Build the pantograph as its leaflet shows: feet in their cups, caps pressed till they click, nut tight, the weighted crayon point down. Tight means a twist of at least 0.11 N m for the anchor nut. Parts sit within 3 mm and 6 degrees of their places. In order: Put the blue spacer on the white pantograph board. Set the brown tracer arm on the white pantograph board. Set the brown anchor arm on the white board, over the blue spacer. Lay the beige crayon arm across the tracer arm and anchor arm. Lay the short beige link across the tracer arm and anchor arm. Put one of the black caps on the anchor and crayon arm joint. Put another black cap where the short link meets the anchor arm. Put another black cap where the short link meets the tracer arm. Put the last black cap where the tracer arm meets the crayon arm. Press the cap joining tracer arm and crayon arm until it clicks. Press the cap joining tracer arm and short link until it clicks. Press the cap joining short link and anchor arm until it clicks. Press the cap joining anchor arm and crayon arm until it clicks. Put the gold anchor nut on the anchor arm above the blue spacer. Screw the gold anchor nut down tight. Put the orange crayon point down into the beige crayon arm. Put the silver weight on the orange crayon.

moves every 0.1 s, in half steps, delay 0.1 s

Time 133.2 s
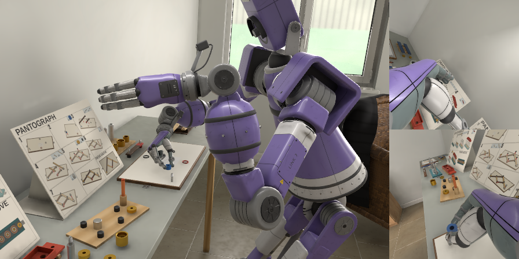C518 R481635555545571445423500436007t515532624i515563625m507545563r490542556e542596634 L461546451423528557560502580096t515512623i521394624m504394625r487393622e537605432

R512516492
R505512496
hold
R500500500
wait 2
R500506500
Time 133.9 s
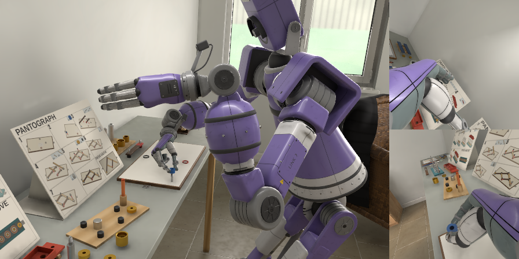C518 R484638553545571445423500436007t515532624i515563625m507545563r490542556e543597634 L461546451423528557560502580096t515512623i521394624m504394625r487393622e537605432

R500510500
R500512500
R500512500
R500512500
R500512500
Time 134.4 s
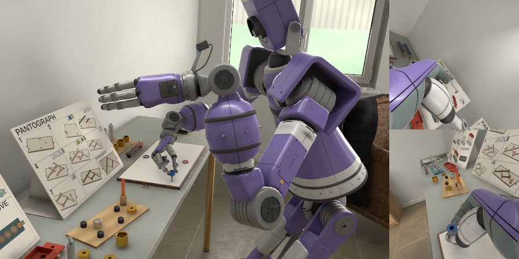C518 R484640553545571445423500436007t515532624i515563625m507545563r490542556e543599633 L461547451423528557560502580096t515512623i521394624m504394625r487393622e537605432

R501512502
R501512502
R500512500
R500512500
R500512500
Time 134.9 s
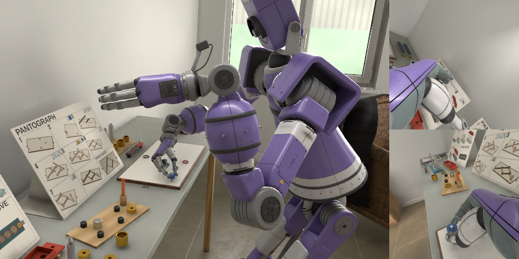C518 R484644554545571445423500436007t515532624i515563625m507545563r490542556e544600632 L461546451423528557560502580096t515512623i521394624m504394625r487393622e537605432

R500512500
R500512500
R500512500
R500512500
R498510501
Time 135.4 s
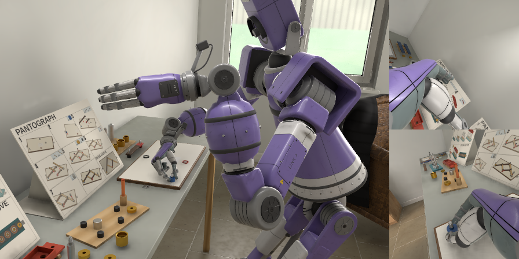C518 R484647554545571445423500436007t515532624i515563625m507545563r490542556e544601631 L461546451423528557560502580096t515512623i521394624m504394625r487393622e537605432

R500506500
R500500500
hold
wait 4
Rt501511497i502489497r500501499
Rt500505499i501495499
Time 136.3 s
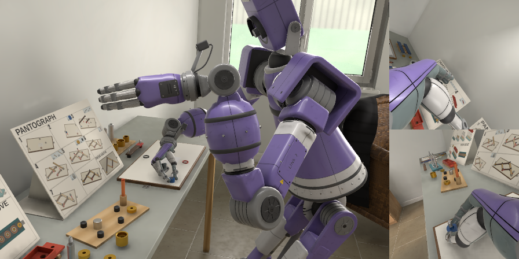C518 R484647554545571445423500436007t515532624i515563625m507545563r490543556e544602631 L461547451423528557560502580096t515512623i521394624m504394625r487393622e537605432

Rt500499500i500501500r500499500
Rt500499500r500499501
Rt500498500i500502500
Rt500498500i500502500
Rt500495500i500504500m500500501
Rt500493500i500506500m500499505r500499504
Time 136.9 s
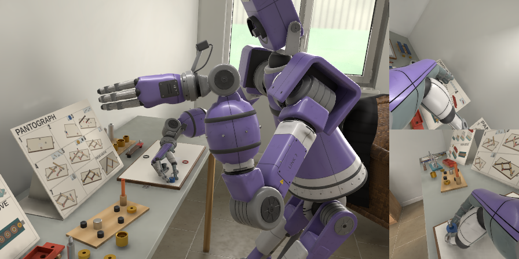C518 R484647554545571445423500436013t516528624i515567625m507545563r490542557e544602631 L461546451423528557560502580096t515512623i521394624m504394625r487393622e537605432

Rm500498507r500499505
Rm500499507r500499505
Rm500500506r500499505
Rr500499504
R500498500t500499500
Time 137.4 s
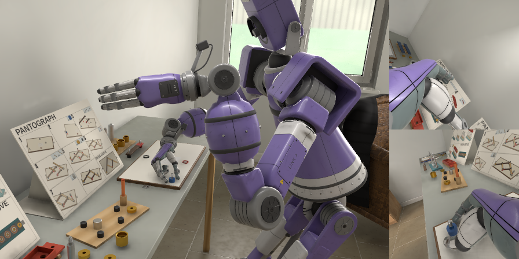C518 R484647554545571445423500436020t515523624i515572625m507543573r490540564e544602631 L461546451423528557560502580096t515512623i521394624m504394625r487393622e537605432

R494480508r500500502
R487456519r500500501
R476444544503510501500
R468444569505520503500
R462448588505528503500
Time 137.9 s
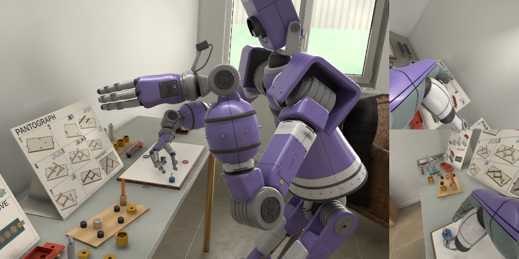C518 R479637562540572444419500442021t515522624i515572625m507543574r490540566e544594637 L461547451423528557560502580096t515512623i521394624m504394625r487393622e537605432

R460458595505530503500
R460470597505530503500
R457476600505530503500m499500501
R457480600508530504500
R458484602508530504500e513458519
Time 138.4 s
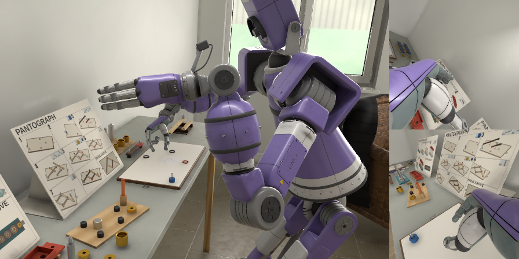C518 R467629588522576439406500466021t515522624i515572625m506543574r490540566e550581644 L461547451423528558560502580096t515512623i521394624m504394625r487393622e537605432

R458486602507530502500
R456488603506532500500
R455488601506532500500
R459492600507530502500
R457496600509530501500
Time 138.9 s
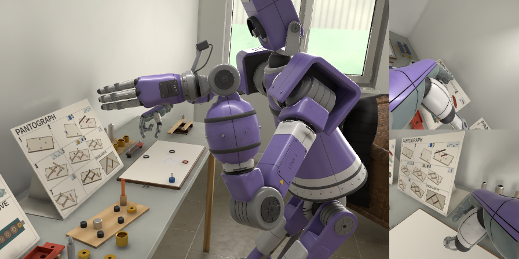C518 R456625615504579439400500494021t515522624i516572625m506543574r490540566e551575647 L461546451423528557560502580096t515512623i521394624m504394625r487393622e537605432

R457504600508530499500
R454516597508532499500
R457532586508530499500
R465548554506524500500
R479560513504518501500e486524488
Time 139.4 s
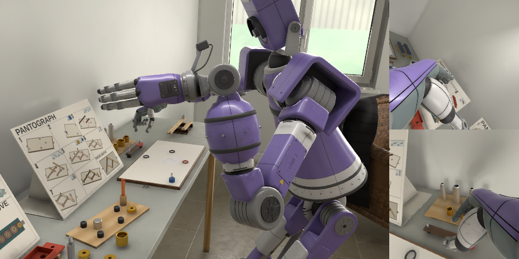C518 R444631637489583445402500519021t515522624i516572625m506543574r490540566e545580644 L461547451423528557560502580096t515512623i521394624m504394625r487393622e537605432

R489548493e493516492
R496522493502504499500e496510495
Re499502498
hold
hold
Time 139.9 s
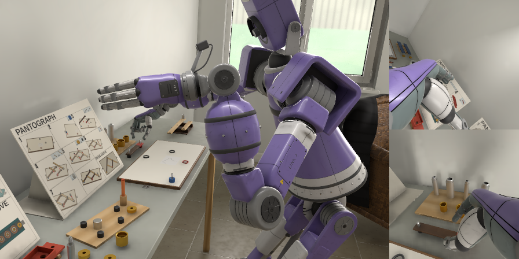C518 R443637637487584447403500524021t515522624i516572625m506543574r490540566e544582643 L461546451423528557560502580096t515512623i521394624m504394625r487393622e537605432

R495514491
R488530483
R486540475
R486540475502500499500
R491536478
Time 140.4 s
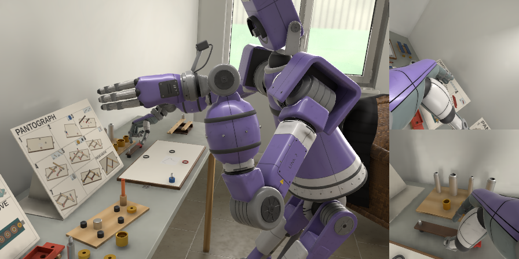C518 R440644632487584447403500524021t515522624i516572625m506543574r490540566e541587640 L461547451423528557560502580096t515512623i521394624m504394625r487393622e537605432

R494528483
hold
R499504498
hold
hold
Rt500505500i500496500
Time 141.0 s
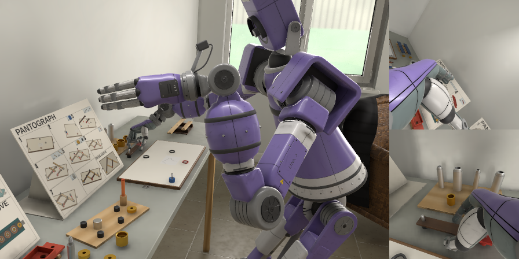C518 R440648630487584447403500524021t515522624i516572625m506543574r490540566e540589638 L461546451423528557560502580096t515512623i521394624m504394625r487393622e537605432

hold
Rt500505500i500496500
Rt499504500i499495500
Rt499504500
Rt500504500i500495500
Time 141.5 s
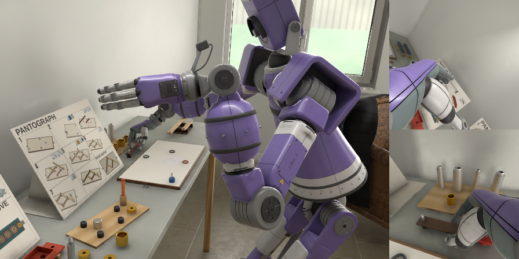C518 R440648630487584447403500524011t515529624i515566626m506543574r490540566e540589638 L461547451423528557560502580096t515512623i521394624m504394625r487393622e537605432

Rt500504500i500494500
Rt500501500i500498500
Rt501506498i501493498m500500499r500500499
Rt501513496i502488496m500500497r500500497
Rt502516495i503485495
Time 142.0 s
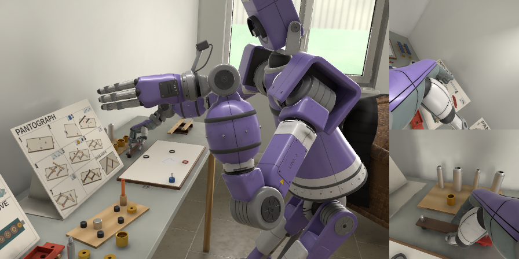C518 R440648630487584447403500524008t515530624i515563626m506543573r490540565e540589638 L461547451423528557560502580096t515512623i521394624m504394625r487393622e537605432

Ri502486495m500500497r500500497
Rt502516495i502485495m500500497r500500497
Rm500500497
Rm500500497r500500497
hold
Rm500500497r500501497
